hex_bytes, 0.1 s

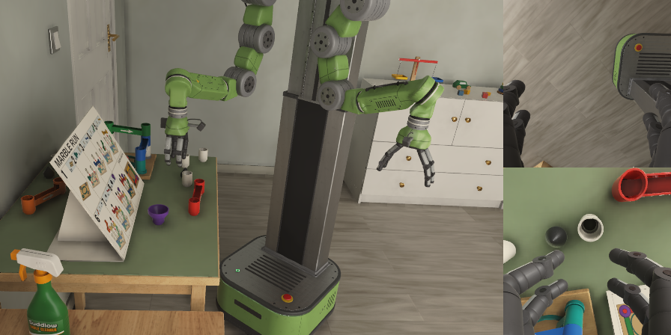R -196 594 1347, -1 100 0, -7 0 -100, 47, tips 18 -31 147, 18 31 147, -18 31 146, -18 -31 146. L 517 524 1220, 0 100 0, -80 0 61, 126, tips 18 74 147, 18 -74 147, -18 -74 147, -18 74 147. Base. Camera 688, 4 41 91, 100 -9 0

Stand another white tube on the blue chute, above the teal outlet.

84680A81B800800800A1C800800800800800800800800800800800800800800800800800800000800800800800800800800800800800800800800800800
